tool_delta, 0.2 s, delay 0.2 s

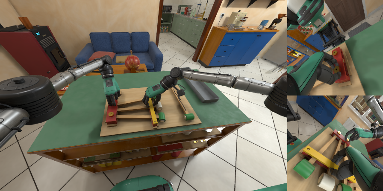R 52 429 355, -5 100 -1, -99 -5 -15, 18, tips 15 31 124, 23 63 125, 6 64 125, -10 43 56, -22 42 51. L -173 420 365, 2 100 -5, -35 5 93, 18, tips 19 -31 124, 24 -64 125, 5 -62 124, -10 -43 56, -22 -42 51. Base. Head -8 37. Camera 485, 1 71 71, 100 -2 0

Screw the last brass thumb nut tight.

R500500501500500500485t500509498i500495499m500497499r500500500l501499501 L502500499500501499498t500500500m500500500r500500500l501501501 B500500500
